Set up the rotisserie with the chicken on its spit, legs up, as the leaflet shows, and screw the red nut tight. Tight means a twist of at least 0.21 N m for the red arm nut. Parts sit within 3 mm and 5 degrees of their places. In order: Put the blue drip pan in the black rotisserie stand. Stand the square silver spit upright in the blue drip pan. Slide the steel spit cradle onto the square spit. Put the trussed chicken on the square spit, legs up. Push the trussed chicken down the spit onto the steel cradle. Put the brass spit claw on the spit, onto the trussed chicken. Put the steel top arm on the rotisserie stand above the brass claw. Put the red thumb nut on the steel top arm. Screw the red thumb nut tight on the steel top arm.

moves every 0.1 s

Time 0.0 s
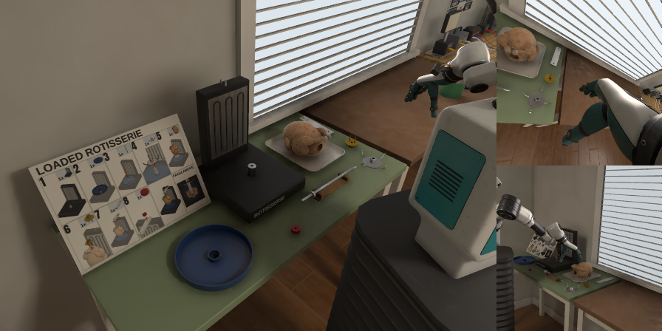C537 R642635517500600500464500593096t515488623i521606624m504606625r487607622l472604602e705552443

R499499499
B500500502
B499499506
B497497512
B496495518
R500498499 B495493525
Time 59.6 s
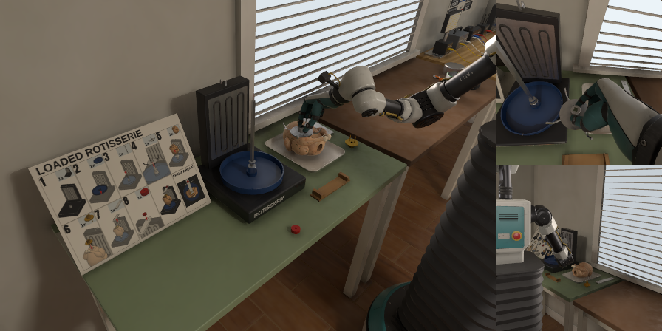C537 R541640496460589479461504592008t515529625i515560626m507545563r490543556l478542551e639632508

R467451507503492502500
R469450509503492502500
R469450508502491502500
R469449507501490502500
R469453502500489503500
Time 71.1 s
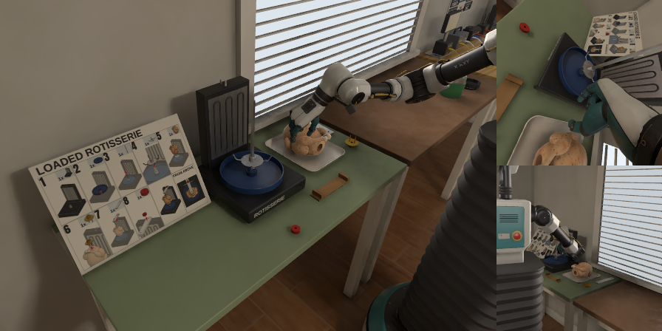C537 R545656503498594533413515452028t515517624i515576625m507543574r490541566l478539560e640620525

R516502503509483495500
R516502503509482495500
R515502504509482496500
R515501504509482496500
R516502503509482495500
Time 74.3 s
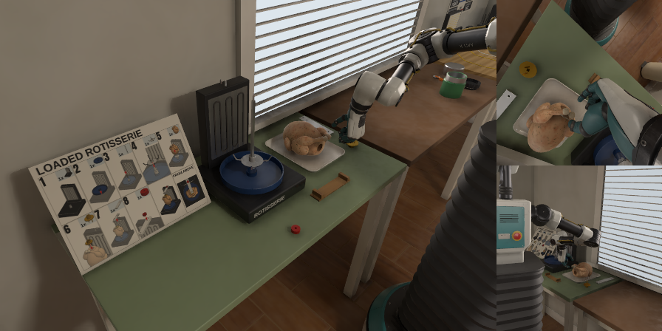C537 R579661517449565557543576452028t515517624i515576625m507543574r490541566l478539560e649595548

R498500497
hold
hold
hold
hold
Rt500498501i500503501m499500503
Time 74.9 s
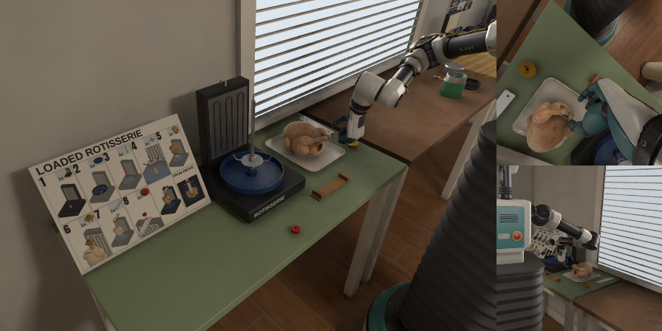C537 R578661517449565557543576452028t515517624i515576625m507543574r490541566l478539560e651600547

Rt500490501i502512501m499502517
Rt500480501i505522501m498522541
Rt500476499i506521499m500545545
Rt500480497i506517497m501555533
Rm502539513
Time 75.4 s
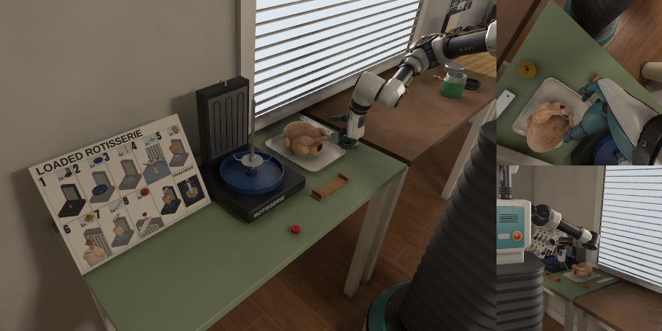C537 R578661517449565557543576452089t515491624i522599626m506591626r490541566l478539560e651600547

Ri503507498m501524502
Rm500511499
hold
Rm500502499
hold
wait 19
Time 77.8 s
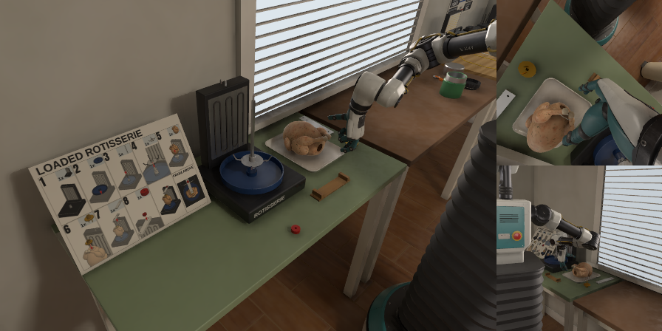C537 R578661517449565557543576452096t515488623i524606624m506606625r490541566l478539560e651600547

R495504503t500514502i500492501m500491500
R490510508501499500500t500518502i500488501m500488500
R488514510t500516501i500487500m500488500
R488513510t500512500i500489500m500488500
R489511509t500512500i500488500m500488500
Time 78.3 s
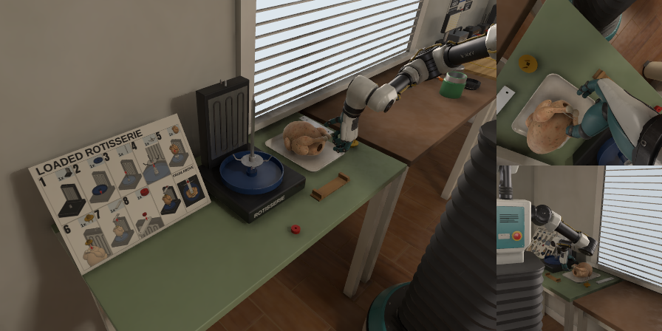C537 R574666521448564557544577453070t515506624i524591625m506593625r490541566l478539560e653609542

R490510509t500508500i500487500m500488500
R492509508t500506500i500490500m500489500
R493508506t500503500i500495500m500495500
R496504503t500498500i500499500m500499500
Rt500506499i499496499m500497499r500500499l501500499
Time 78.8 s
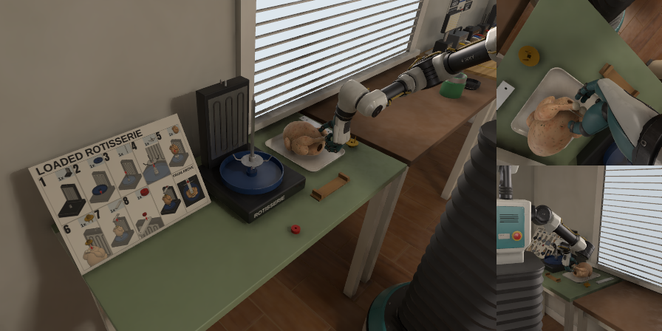C537 R570671525448564557544577453048t515515625i524578625m506579625r490541566l478539560e653614538

Rt500502500i500499500m500498500r500499500l501500500
Rt500507499i500496499m500496499r500500499l500500499
Rt500503500i500496500m500497500r500500501l500500501
Rt500504500m500496500r500501500
Ri500497501m500496501r500500501
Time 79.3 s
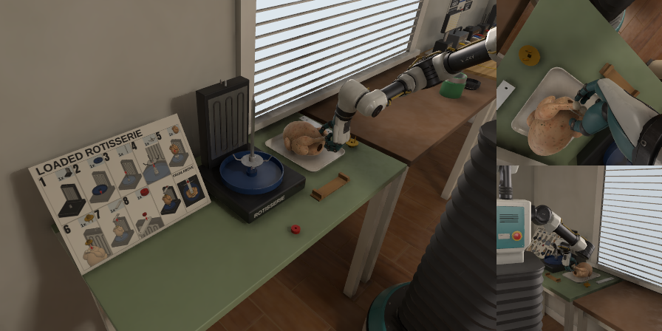C537 R570671525448564557544577453038t515521624i523572625m506575625r490540566l479539560e653614539

Rt500503501i500497501m500496501r500500499
Rt500503500i500496500m500496500
Rt500504500i500494500m500495500
Rt500505500i500494500m500495500
Ri500495500m500495500
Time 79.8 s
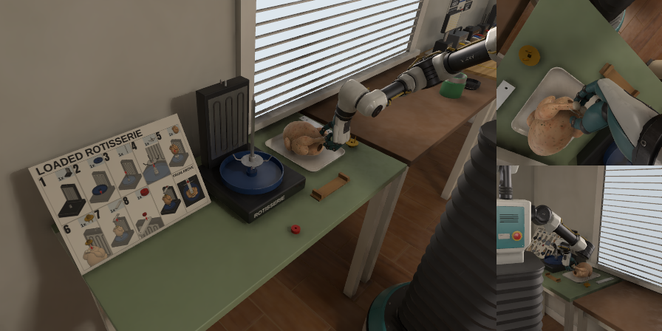C537 R570671525448564557544577453026t515526624i524566626m506568625r490540566l479539560e653614539

Rt500504500i500494500m500495500
Rt500505500i500494500m500495500
Rt500505500i500495500m500495500
Rt500505500i500494500m500495500
Rt500505500i500499500m500495500
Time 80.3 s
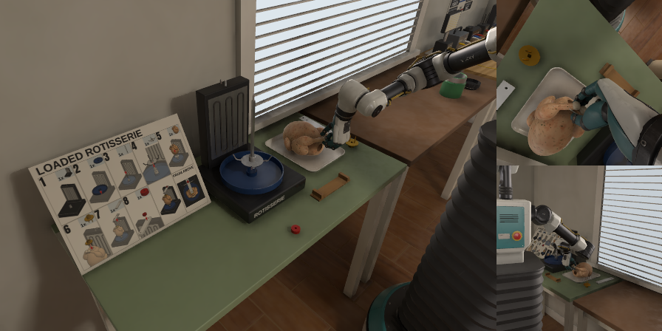C537 R570671525448564557544577453012t515532625i524559626m506560625r490540566l479539560e653614539

Rt500505500m500495500
Rt500505500m500495500
Rt499505500i500499499m500495500
Rt499505500m500500499
Rt500505499i500497499m500498499
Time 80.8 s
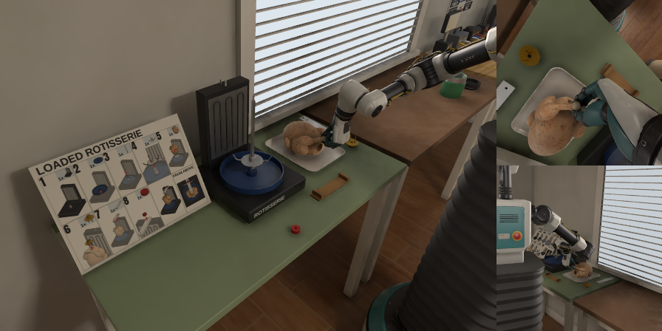C537 R570671525448564557544577453003t515540625i524559626m506555626r490540566l479539560e653614539

Rt502513495i498492498m500492496r500500499l500500498
Rt503523489i497486495m499486493r500500497l501500497
Rt503521490
Rt503520490i498487495m499488493r500500497l501501497
Rt504521489i498486495m499487493r500500497
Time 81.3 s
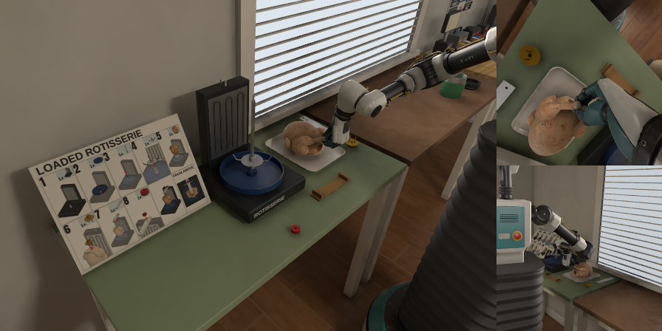C537 R570671525448564557544577453000t515545622i523556625m507553625r490540563l479539557e653614538

R500496499499500500500t505526485i497484493m498484491l501500498
R497493502497500498500t504525486m497485492r500500497l500500498
R493488506496500496500t503525486i496483493l500500498
R490485509494500494500t503522489i498485494m498486492r500501497l500500498
R487481513492500493500t504515494i499488496m501490494r500501497l500501498
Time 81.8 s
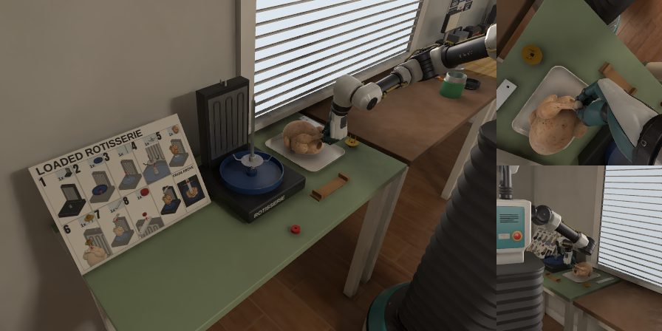C537 R568669527452570553547572449000t514548621i522556625m505551624r490540559l479540554e648606542

R484477517490500491500t504517492i498486494m500489493l500501498
R480474521489501491500t503522488m498488493r500501498
R477471525489502490500t503525486i496484493m498486492l500501499
R477469525490505491500m501487492r499502499
R480469521490508493500t505521488l500501499
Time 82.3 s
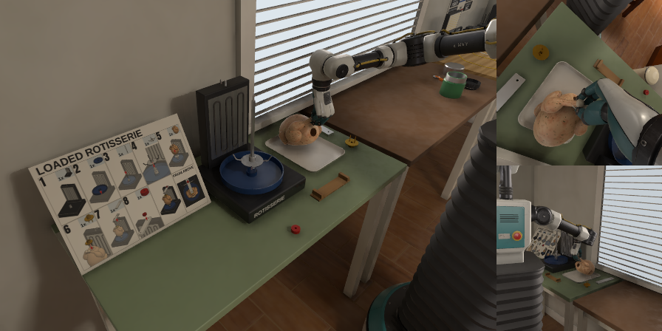C537 R558657538466585541555553436000t515550621i523556625m505549623r490542556l478541551e636597541

R483470518492511495500
R486467516494513496500
R490469512495515497500i497483493
R494473507495516498500
R498477504495517499500t503521488m499487492
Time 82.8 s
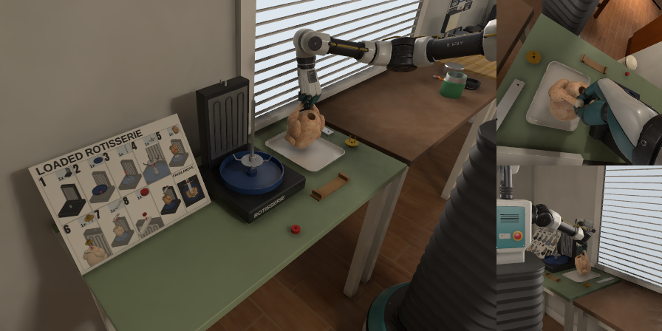C537 R551646546481592535542540418000t516550621i521557625m506550624r490543556l478542551e625597533

R501478502494518499500i499482492
R502480501493519499500
R503481500492519499500
R503482499492519499500i496484493
R503481499492519499500
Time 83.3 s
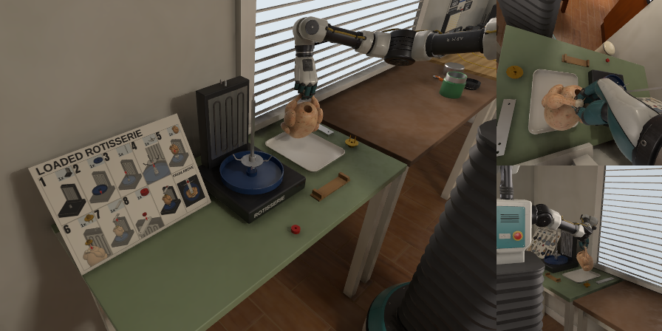C537 R551639547494596528514529405000t516551620i524555625m505550624r490543556l478542551e624592535

R501480495492518500500
R498477492491518501500i497483492m500487492
R492472483490517502500
R484465473489515503500
R479459464488512503500t503520489i499482492
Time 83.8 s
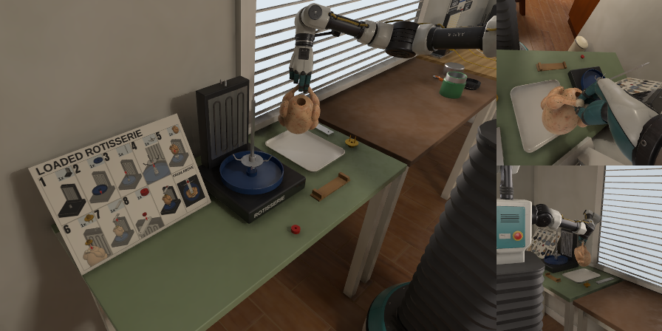C537 R547629541500599513484513402000t515551620i521556625m505549623r490543556l478542551e624587537

R478457461489510503500
R479457461491509503500
R481456461493510502500
R483454462495512501500i496484493
R484453462496514500500
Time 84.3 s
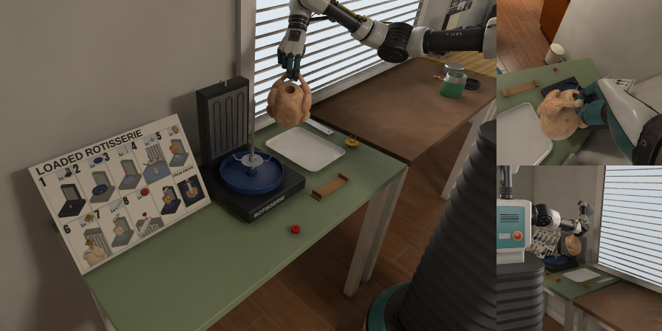C537 R535610521499600499466499406000t516551620i525554625m505548623r490543556l478542551e615587529

R486454464497516500500i495485493
R488456465498518499500
R490459470500520499500
R492464474501520500500
R493468479501521500500
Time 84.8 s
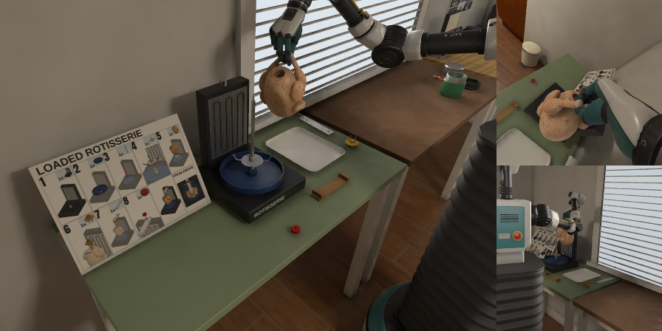C537 R528592505500600498438498421000t516551620i524554625m505548623r490543556l478542551e607586518

R495472483501521501500i496484493
R496474486501520501500
R496475488501520502500
R496476490500520503500i495485493
R496477492500520504500
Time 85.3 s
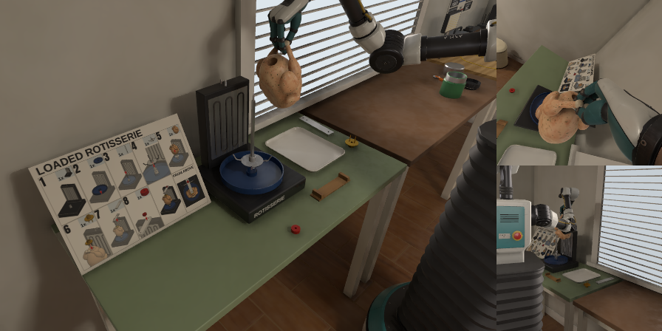C537 R524581499498600499415498448000t516551620i525554625m505548623r490543556l478542551e603587510

R497478495500520504500
R497478497500520504500
R497477498500520505500i497483492m500489493
R496478500500520505500
R496479501499519505500
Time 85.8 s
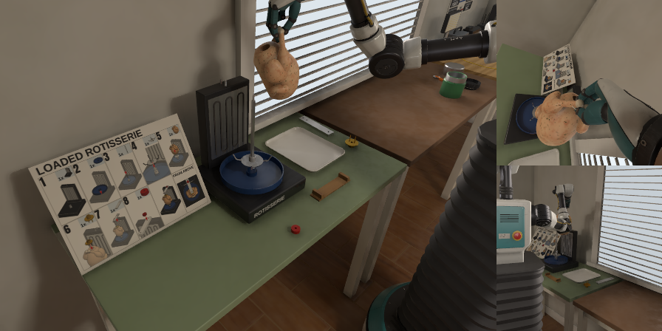C537 R520573498491600499402491481000t515550621i522555625m505547623r490543556l478542551e599588501

R495479502499519505500
R495479502499520506500
R494479503500520506500
R493480503500520505500
R492481503501520505500
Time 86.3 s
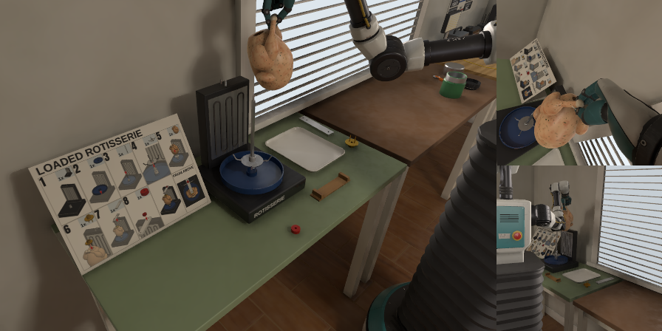C537 R516566500483599502403483515000t515550621i522555625m505547623r490543556l478542551e596585491

R491483502502520505500
R491485502503519506500
R490487500503519507500
R490489499505519507500
R489490497506518508500
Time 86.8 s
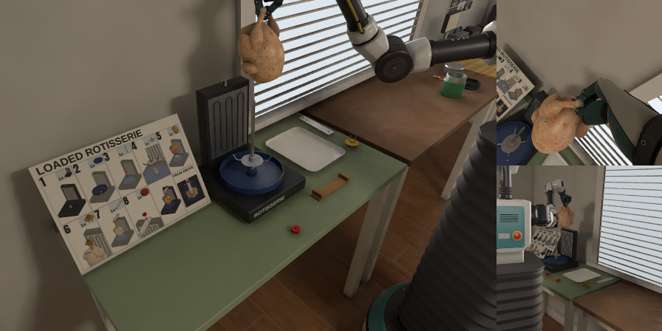C537 R510562501476597510414474543000t515550621i522555625m505547623r490543556l478542551e594581479

R490492494508517509500
R490493491509516510500
R489495488510514511500
R489495487510512511500
R491496485510509511500
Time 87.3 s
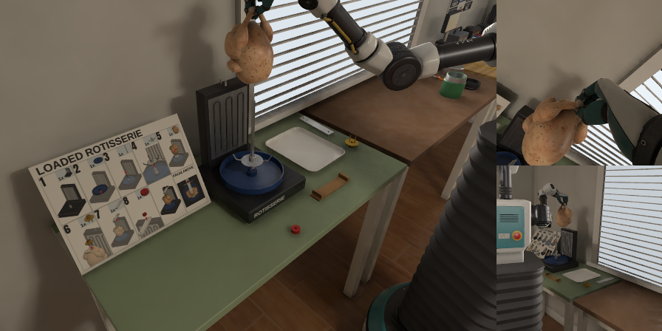C537 R502561498466588533436453560000t515550621i522555625m505546622r490543556l478542551e594582468

R495495487508506509500
R500495492505502505500m500491494
hold
hold
R501494495503501503500
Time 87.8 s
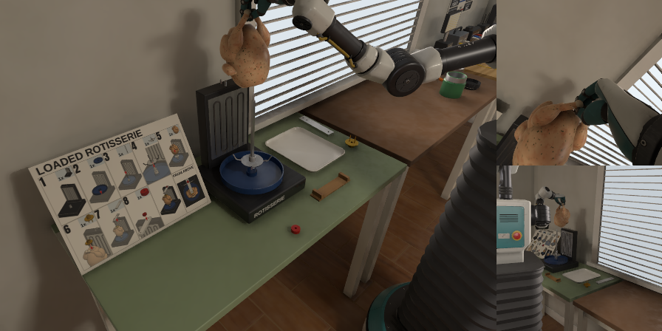C537 R499561495462583541442444559000t516549621i522555625m506546622r490543556l478542551e595584465

R498496489505502505500t502522488
R497498486505501506500
R498497488504501505500i498484493
hold
R503495497
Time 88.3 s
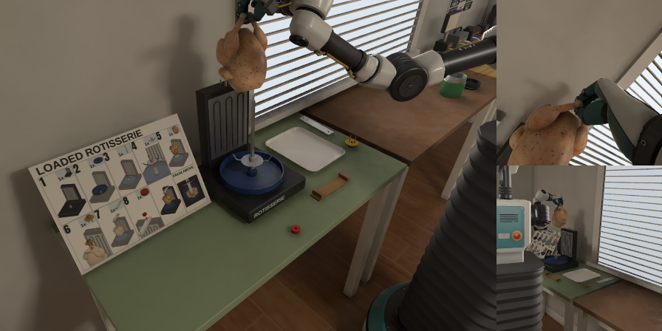C537 R496562490457577547448436556000t516549621i522555625m506546622r490543556l478542551e596586462

Rt501522488
hold
hold
hold
hold
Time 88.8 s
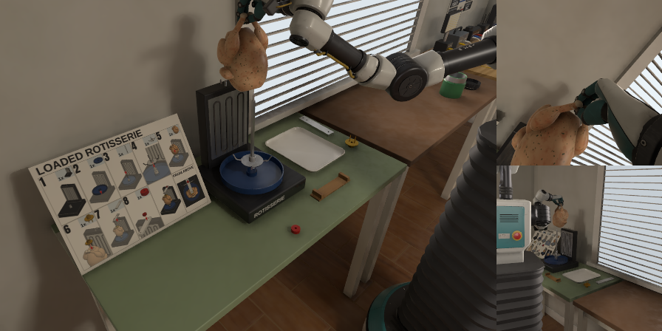C537 R497562491457577547448436557000t516549621i523555625m506546622r490543556l478542551e596586462

R505493498
R506492499
hold
hold
hold
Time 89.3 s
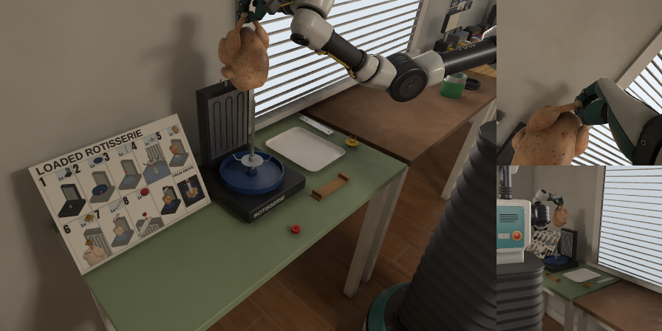C537 R497561491457577547448436556000t516549621i523555625m506546622r490543556l478542551e596587462

hold
hold
R504494498
Ri498484493
hold
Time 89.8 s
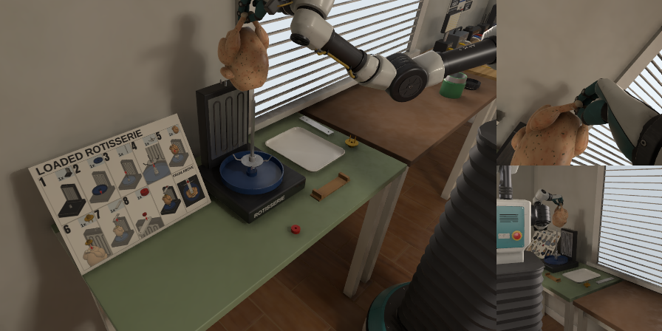C537 R497561491457577547448436557000t516549621i523555625m506546622r490543556l478542551e596587462

Ri497485494
Ri496487495
R504498500i496488495
R505503502t501523488i496486494m499492495
R505509503
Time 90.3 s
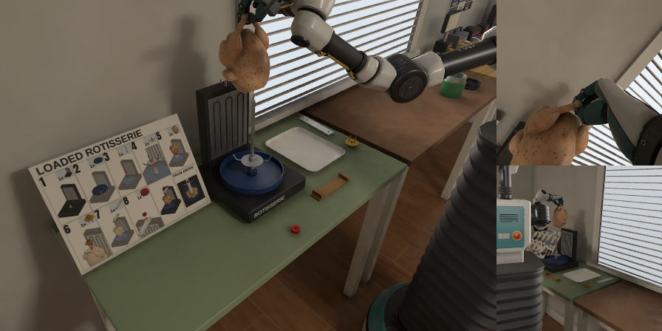C537 R497563491457577547448436556000t517549621i525554625m506545622r490543556l478542551e596588463

R504510501
R505511498t501523487
R507509494t501524487
R510508489500499500500
R514505484
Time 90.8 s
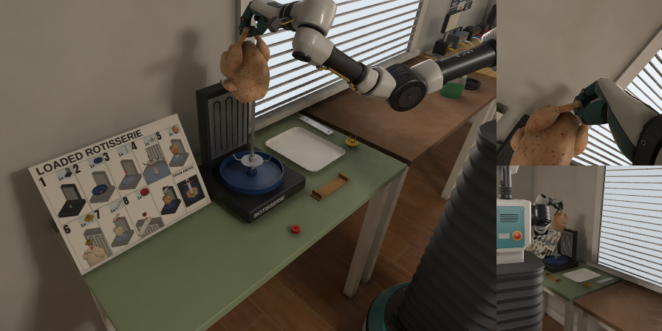C537 R499571490456577547448436556000t517548622i524555625m506545622r490543556l478542551e599595464

R516505482500499500500
R517505481500498500500
R517508482500498499500
R517511482500498499500
R516516483500498499500t501524486
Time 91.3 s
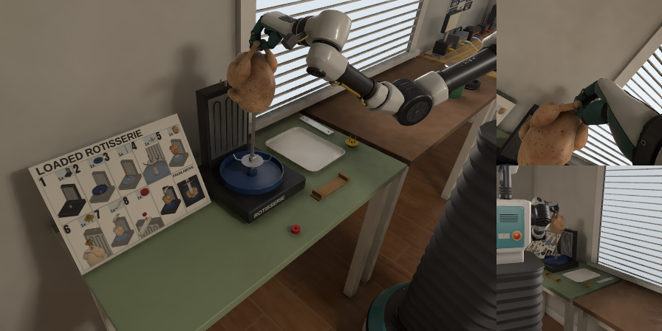C537 R506577482455576546446435554000t517548622i524555625m506545622r490543556l478542551e604604460

R515518484500497500500
R514521487499497500500
R513523489499497500500t501524487
R512527491499497499500
R511529492
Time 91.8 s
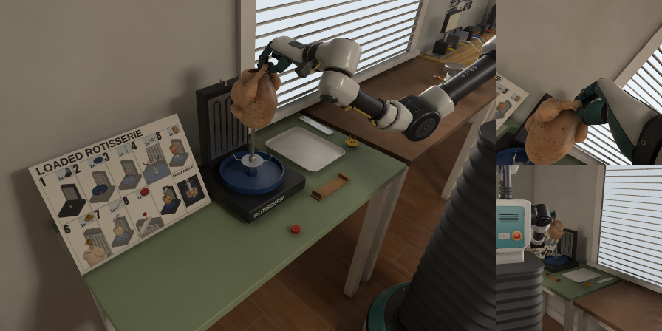C537 R511591476453576544443436551000t517549621i524555625m506545622r490543556l478542551e612615460

R510531492500499500500
R509531492t500524487
R507531493
R506529495
R505528497
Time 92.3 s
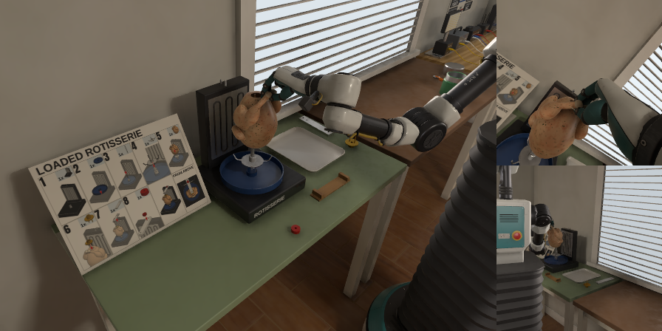C537 R513609474452576544443435551000t517549621i524555625m506545622r490543556l478542551e620624461

R504523498
R503517498
R503512498
R503509498
R504507499
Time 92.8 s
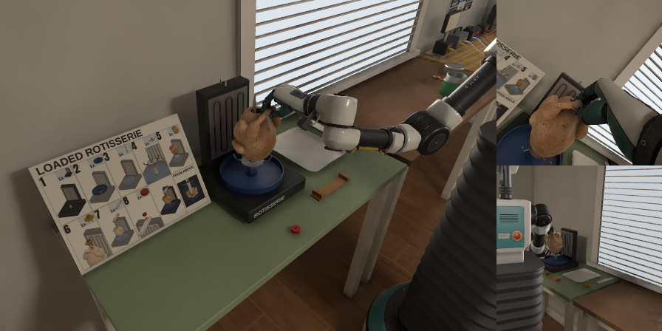C537 R513620474452576544443435551000t517549621i524555625m506545622r490543556l478542551e623627463

R504503499
R503498499
hold
hold
Rt499523487
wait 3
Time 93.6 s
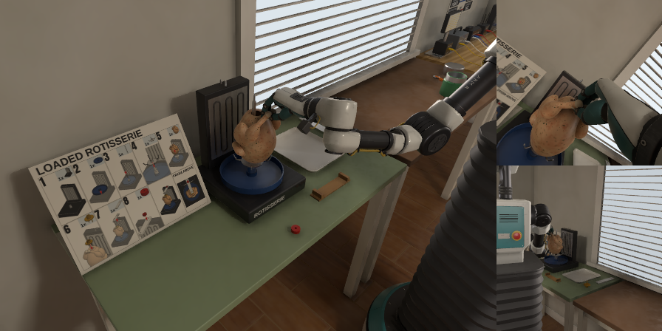C537 R514622474452576544443435551000t517549621i524555625m506545622r490543556l478542551e623628463

Rm499491494
R502500500t499516492i498491496m499494496
Rt500504498i500498499m500499499
Rt501498500i500502500m501501500
Rt501495501i500503500m501503500
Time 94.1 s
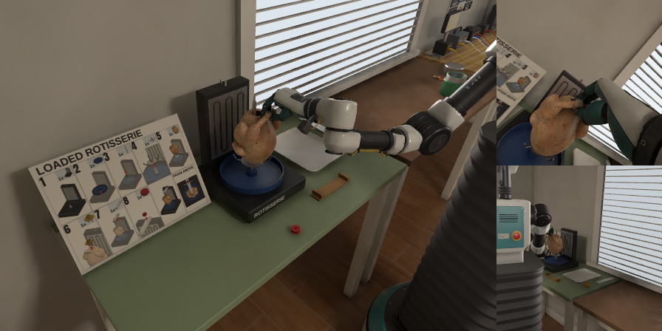C537 R514622474452576543443435551000t517549621i524557625m506546622r490543556l478542551e624628463

Rt499491501i500506500m501509501r500500501l500500501
R501498499t498473503i500517500m501522503r500498504l500499504
Rt497471503i500515500m501520503r500499503l500499503
Rt498479502i499511500m500519502r500498507l501498505
Rr500500504l501499502
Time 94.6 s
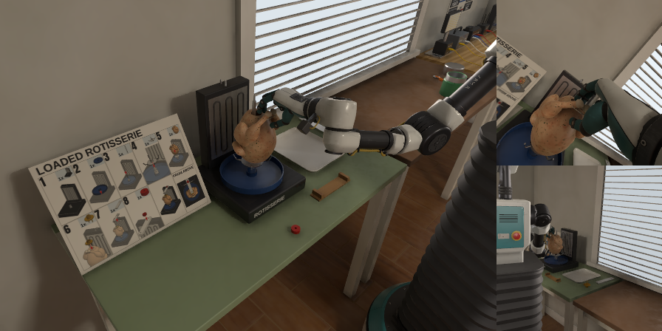C537 R514622474452576543443436551036t515521624i524574625m507570625r490541561l478540555e623628463

Rm499507501r500500504
Rr500500502l501499503
Rr500500502
Rr500500502
Rr500500502l500500502
Rr500499501
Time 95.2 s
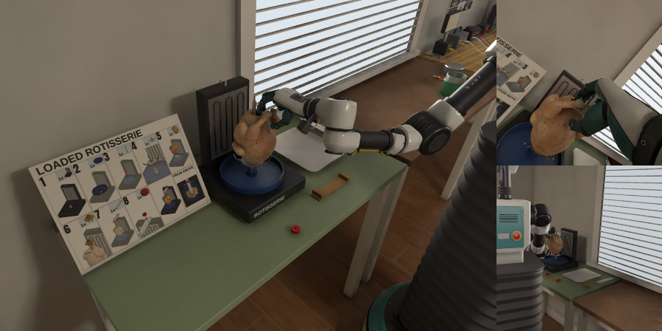C537 R514622474452577543443436551040t515519624i524574625m506574626r490541566l479539560e623628463

hold
R503496498
R506491495500501500500
R511484491500502500500
R515478486500503500500
R518481482500504501500
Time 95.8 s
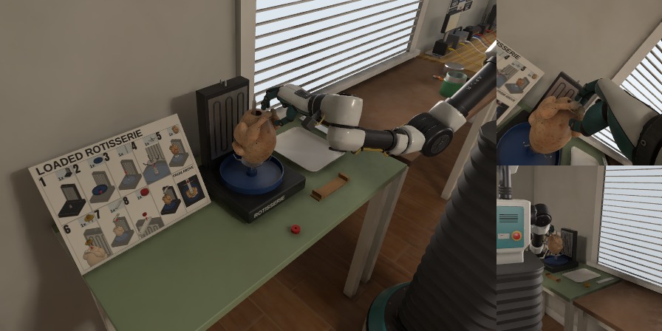C537 R517618471454577544444436552040t515519624i524574625m506574626r490540566l478539560e624627460

R520494478502506502500
R520512477504506504500
R517532481507504507500
R512544487510502509500
R509549492511501509500
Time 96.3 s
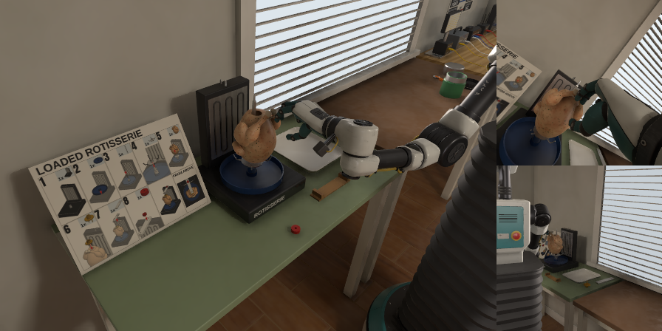C537 R525626462451568555454427550040t515519624i524574625m506574626r490540566l478539560e632631454

R506546494509500508500
R503540497506499506500
R501535500504499504500
R499530503
R498525504
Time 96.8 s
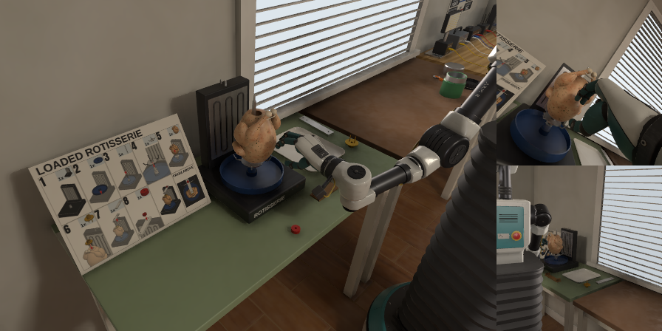C537 R526647461445557561461418542040t515519624i524574625m506574626r490540566l478539560e634633456

R498517504
R499512503
R500505501
hold
hold
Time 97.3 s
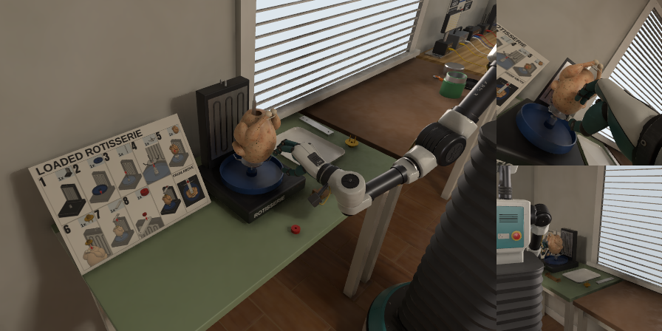C537 R525653462445557561461418542040t515519624i524574625m506574626r490540566l478539560e632633457

hold
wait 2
R501499500
R500499500
hold
hold
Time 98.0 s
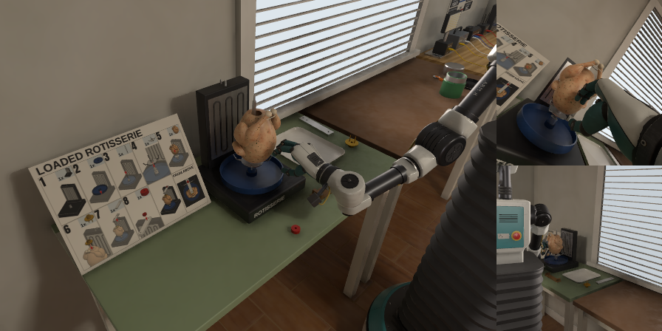C537 R524653462445557561461418542040t515519624i524574625m506574626r490540566l478539560e632632457

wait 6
R496498504
R490498508499500500500
R490498509
R493498506
R496500504
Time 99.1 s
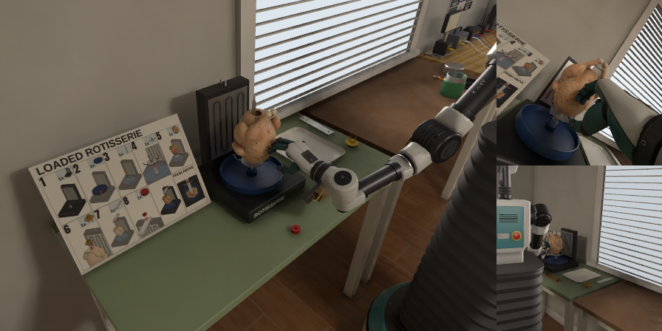C537 R521653465445558560461418543039t515519624i524574625m506573625r490540566l478539560e629631458

R496499505
R496500506m501501500
R496500506m501502500
R497498504
hold
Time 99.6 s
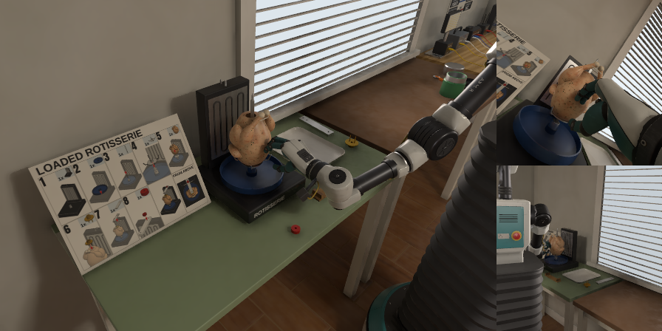C537 R518654468445558560461418543040t515519624i524574625m507574625r490540566l478539560e627629459

hold
hold
hold
Ri500502500
hold
